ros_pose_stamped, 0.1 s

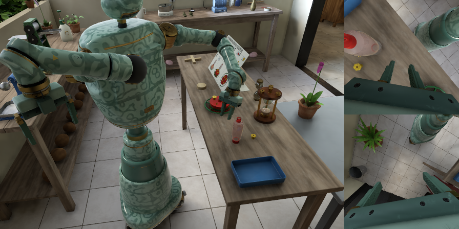R 308 -454 445, 0 0 -100, 0 100 0, 110. L 380 320 99, -2 -29 -96, -100 5 0, 37. Base. Camera 914 -568 845, -59 55 -58, 71 70 -5
right_pose: {position: {x: 0.3075, y: -0.4542, z: 0.4454}, orientation: {x: -0.001, y: -1.000, z: 0.000, w: 0.002}}
right_gripper: {position: 0.1100}
left_pose: {position: {x: 0.3804, y: 0.3196, z: 0.0990}, orientation: {x: 0.683, y: -0.715, z: 0.101, w: 0.108}}
left_gripper: {position: 0.0375}
base: {forward: 0.0000, left: 0.0000, turn_left: 0.000}

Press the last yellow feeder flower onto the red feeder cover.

right_pose: {position: {x: 0.3067, y: -0.4532, z: 0.4460}, orientation: {x: -0.001, y: -1.000, z: 0.000, w: 0.001}}
left_pose: {position: {x: 0.3798, y: 0.3201, z: 0.0991}, orientation: {x: 0.683, y: -0.715, z: 0.101, w: 0.108}}
base: {forward: 0.0178, left: -0.0160, turn_left: 0.021}
